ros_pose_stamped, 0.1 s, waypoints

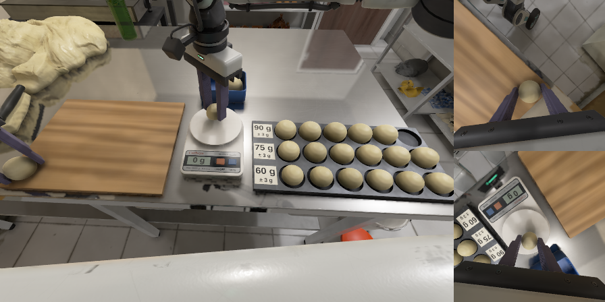R 503 2 79, 2 0 -100, 76 64 2, 43. L 386 470 32, 0 1 -100, -71 70 0, 61. Base. Head -4 56. Camera 141 -5 419, 56 -4 -83, -7 -100 0
right_pose: {position: {x: 0.5029, y: 0.0018, z: 0.0789}, orientation: {x: 0.422, y: 0.907, z: 0.005, w: 0.010}}
right_gripper: {position: 0.0432}
left_pose: {position: {x: 0.3863, y: 0.4695, z: 0.0322}, orientation: {x: -0.385, y: 0.923, z: 0.003, w: 0.002}}
left_gripper: {position: 0.0610}
base: {forward: 0.0000, left: 0.0000, turn_left: 0.000}
head: {pan: -0.069, tilt: 0.977}

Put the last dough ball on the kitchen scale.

right_pose: {position: {x: 0.5727, y: -0.0031, z: 0.0889}, orientation: {x: 0.318, y: 0.946, z: 0.034, w: 0.057}}
right_gripper: {position: 0.0394}
left_pose: {position: {x: 0.3865, y: 0.4692, z: 0.0323}, orientation: {x: -0.383, y: 0.924, z: 0.006, w: 0.009}}
base: {forward: -0.0004, left: 0.0000, turn_left: 0.000}
head: {pan: -0.063, tilt: 0.962}
